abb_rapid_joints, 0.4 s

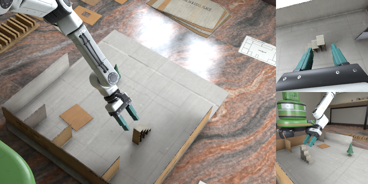R joints 164 -53 -45 73 47 1 80, 654 -270 109, 0 -70 -72, -100 0 0, 54. Torso joints 11. Camera -175 -766 1466, 55 32 -77, 58 -81 8
MoveAbsJ [163.9,-52.7,-45.2,72.6,47.4,1.3,80.1], vmax, fine, tool0;
g_MoveTo 54.0;
Set_torso [10.9];

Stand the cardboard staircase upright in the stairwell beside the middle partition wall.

MoveAbsJ [162.6,-51.0,-47.2,71.7,48.9,3.3,81.0], vmax, fine, tool0;
g_MoveTo 38.0;
